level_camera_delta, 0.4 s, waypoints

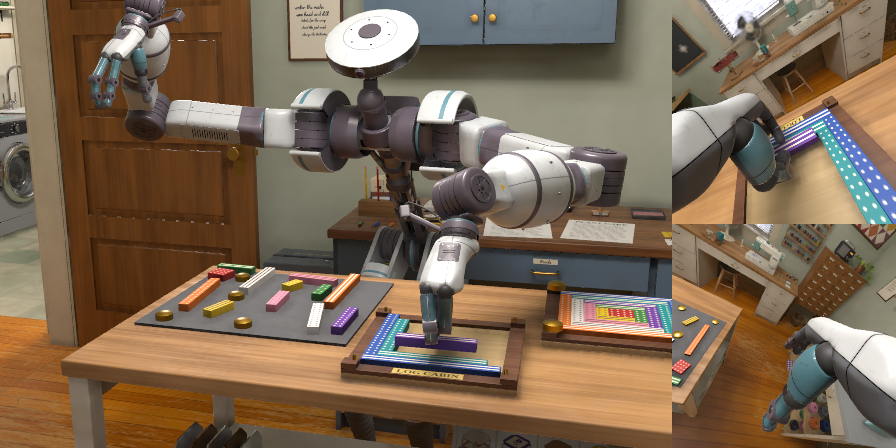R -488 125 1848, 0 100 0, -46 0 -89, 119, tips 21 -14 152, 30 130 154, 6 130 155. L 155 475 1200, -5 100 -3, 23 4 97, 6, tips 24 -39 134, 26 -75 136, 9 -56 79. Base. Camera 1383, 0 23 97, 100 1 0

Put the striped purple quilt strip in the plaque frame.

R500500500t500500500 L497520499498502497494t501490495i502509495m500500500 B500500500
